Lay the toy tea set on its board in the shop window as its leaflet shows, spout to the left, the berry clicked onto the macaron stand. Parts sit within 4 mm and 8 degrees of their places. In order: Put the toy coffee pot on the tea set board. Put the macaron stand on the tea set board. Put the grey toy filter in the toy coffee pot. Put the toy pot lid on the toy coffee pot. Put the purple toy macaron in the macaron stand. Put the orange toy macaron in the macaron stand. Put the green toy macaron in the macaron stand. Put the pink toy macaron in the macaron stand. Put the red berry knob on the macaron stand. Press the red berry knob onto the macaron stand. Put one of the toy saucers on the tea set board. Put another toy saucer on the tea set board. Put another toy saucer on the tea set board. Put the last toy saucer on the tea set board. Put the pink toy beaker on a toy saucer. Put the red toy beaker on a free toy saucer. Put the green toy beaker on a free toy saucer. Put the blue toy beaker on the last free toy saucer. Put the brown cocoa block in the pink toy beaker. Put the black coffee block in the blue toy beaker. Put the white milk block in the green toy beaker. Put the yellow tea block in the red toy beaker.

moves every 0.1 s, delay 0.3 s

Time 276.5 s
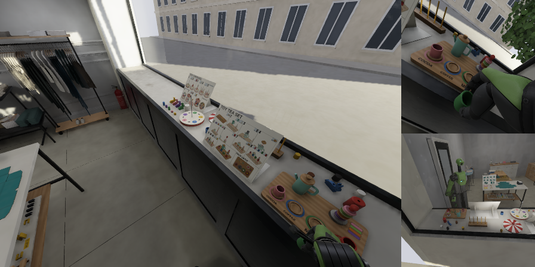C539 R594652281500600500585500553034t515521624i524571626m505570625r490543555e574633199

R533496520500508499500
R523502514
R513506508
R505505503
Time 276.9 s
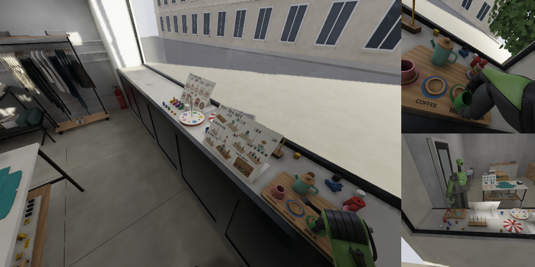C539 R611648292500600500594501535034t515521624i524571626m505570625r490543555e581631216

R502503500
hold
hold
Rt500514497
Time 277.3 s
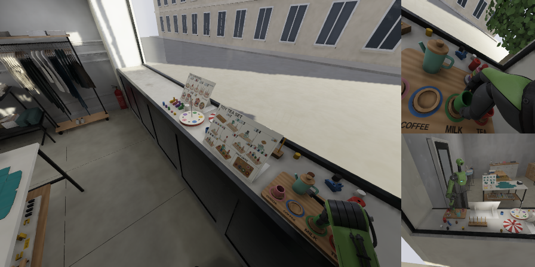C539 R617650297500600500595500532034t515521624i524571626m505570625r490543555e583630221

hold
R499500500
R499505500500499500500
R500510500500498500500
